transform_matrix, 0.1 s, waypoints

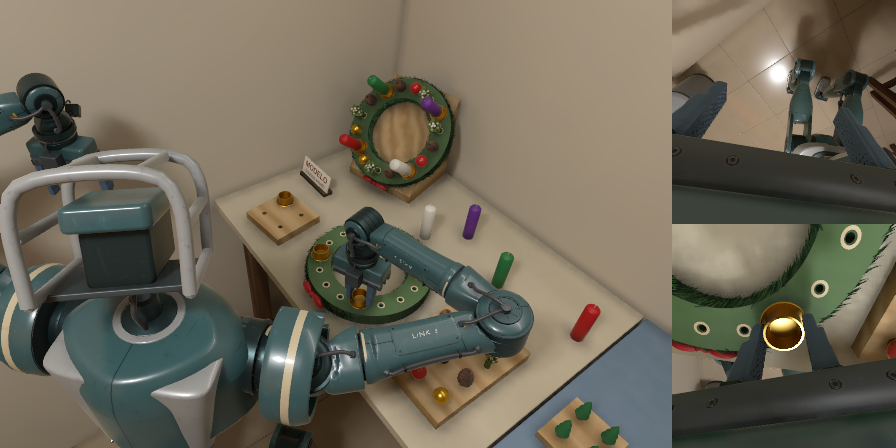R 332 -277 863, 0 -1 -100, -34 -94 1, 37. L 302 286 1084, 0 0 -100, 0 -100 0, 110. Base. Camera -351 -334 1716, 72 12 -68, 19 -98 2
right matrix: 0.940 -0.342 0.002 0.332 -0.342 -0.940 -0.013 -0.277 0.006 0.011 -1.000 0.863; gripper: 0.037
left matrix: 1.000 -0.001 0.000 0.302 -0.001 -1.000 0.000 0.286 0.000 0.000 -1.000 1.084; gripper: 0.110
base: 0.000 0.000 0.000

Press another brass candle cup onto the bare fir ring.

right matrix: 0.943 -0.333 -0.010 0.331 -0.333 -0.943 -0.012 -0.277 -0.006 0.015 -1.000 0.852; gripper: 0.028
base: 0.000 0.000 0.001
